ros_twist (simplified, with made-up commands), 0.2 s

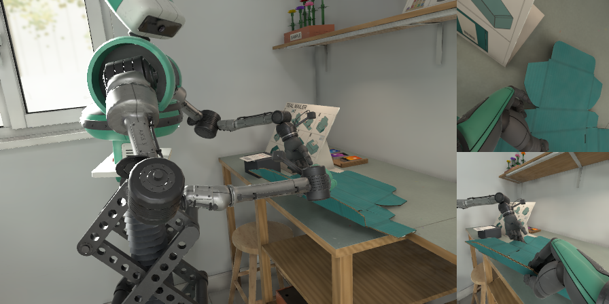R 439 -160 95, -16 69 -71, 73 57 39, 0, tips 17 31 123, 21 43 123, 4 43 123, -11 46 119, -27 49 110. L 527 32 82, 11 -88 -46, -24 -47 85, 53, tips 15 0 124, 15 -94 125, 6 -44 74, -10 -41 66, -22 -39 60. Base. Camera 180 -1002 422, 7 97 -23, 99 -9 -9

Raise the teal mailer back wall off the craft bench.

right_twist: {linear: {x: 0.000, y: 0.000, z: 0.000}, angular: {x: 0.00, y: 0.00, z: 0.00}}
right_gripper: {position: 0.000}
right_thumb: {thumb_x: 0.000, thumb_y: 0.000, thumb_z: 0.000}
right_index: {index_x: 0.000, index_y: 0.000, index_z: 0.000}
right_middle: {middle_x: 0.000, middle_y: 0.000, middle_z: 0.000}
right_ring: {ring_x: 0.000, ring_y: 0.000, ring_z: 0.000}
right_little: {little_x: 0.000, little_y: 0.000, little_z: 0.000}
left_twist: {linear: {x: 0.040, y: -0.089, z: -0.009}, angular: {x: -0.06, y: -0.16, z: 0.28}}
left_gripper: {position: 0.054}
left_thumb: {thumb_x: 0.000, thumb_y: 0.000, thumb_z: 0.000}
left_index: {index_x: 0.000, index_y: 0.000, index_z: 0.000}
left_middle: {middle_x: 0.000, middle_y: 0.000, middle_z: 0.000}
left_ring: {ring_x: 0.000, ring_y: 0.000, ring_z: 0.000}
left_little: {little_x: 0.000, little_y: 0.000, little_z: 0.000}
cmd_vel: {linear: {x: 0.000, y: 0.000}, angular: {z: 0.00}}
